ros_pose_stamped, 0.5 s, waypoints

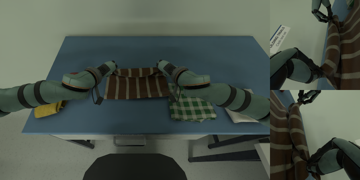R 530 -114 875, 60 -1 -80, 58 69 43, 0, tips 13 30 105, 18 41 105, 5 43 106. L 517 97 884, 60 0 -80, -56 72 -42, 0, tips 11 -38 103, 17 -36 103, 3 -41 106. Base. Head 0 48. Camera 166 0 1298, 52 0 -86, 0 -100 0
right_pose: {position: {x: 0.5298, y: -0.1142, z: 0.8751}, orientation: {x: 0.376, y: 0.870, z: 0.123, w: 0.292}}
right_gripper: {position: 0.0000}
right_thumb: {thumb_x: 0.0127, thumb_y: 0.0302, thumb_z: 0.1053}
right_index: {index_x: 0.0177, index_y: 0.0408, index_z: 0.1051}
right_middle: {middle_x: 0.0051, middle_y: 0.0430, middle_z: 0.1060}
left_pose: {position: {x: 0.5170, y: 0.0966, z: 0.8840}, orientation: {x: -0.358, y: 0.879, z: -0.119, w: 0.293}}
left_gripper: {position: 0.0000}
left_thumb: {thumb_x: 0.0112, thumb_y: -0.0376, thumb_z: 0.1035}
left_index: {index_x: 0.0175, index_y: -0.0357, index_z: 0.1031}
left_middle: {middle_x: 0.0028, middle_y: -0.0406, middle_z: 0.1062}
base: {forward: 0.0000, left: 0.0000, turn_left: 0.000}
head: {pan: 0.000, tilt: 0.839}

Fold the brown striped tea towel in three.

right_pose: {position: {x: 0.5135, y: -0.1118, z: 0.8647}, orientation: {x: 0.362, y: 0.868, z: 0.126, w: 0.315}}
right_thumb: {thumb_x: 0.0171, thumb_y: 0.0621, thumb_z: 0.0884}
right_index: {index_x: 0.0152, index_y: 0.0206, index_z: 0.0940}
right_middle: {middle_x: 0.0042, middle_y: 0.0318, middle_z: 0.0998}
left_pose: {position: {x: 0.4975, y: 0.0958, z: 0.8703}, orientation: {x: -0.340, y: 0.878, z: -0.122, w: 0.314}}
left_thumb: {thumb_x: 0.0164, thumb_y: -0.0632, thumb_z: 0.0892}
left_index: {index_x: 0.0149, index_y: -0.0206, index_z: 0.0944}
left_middle: {middle_x: 0.0042, middle_y: -0.0280, middle_z: 0.0986}
base: {forward: 0.0000, left: 0.0001, turn_left: 0.000}
head: {pan: 0.000, tilt: 0.836}
